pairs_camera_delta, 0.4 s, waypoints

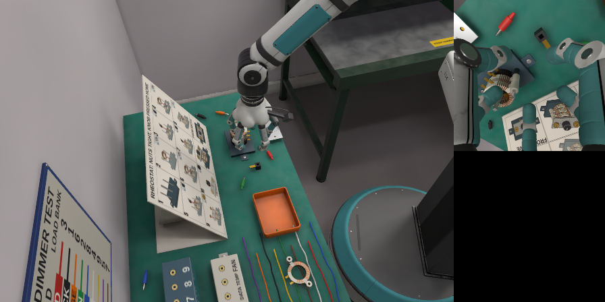R 73 -41 1005, 5 62 79, -98 19 -9, 69, tips 0 -43 147, 40 -13 147, 25 35 147, -25 34 147, -40 -13 146. Camera 884, -7 -62 -78

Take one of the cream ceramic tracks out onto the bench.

position x=-39 y=-65 z=+42 rotation rx=-0.1 ry=+0.5 rz=-1.1 grip=+11 thumb thumb_x=+0 thumb_y=-6 thumb_z=+0 index index_x=+6 index_y=-2 index_z=+0 middle middle_x=+3 middle_y=+5 middle_z=+0 ring ring_x=-4 ring_y=+5 ring_z=+0 little little_x=-6 little_y=-2 little_z=+0
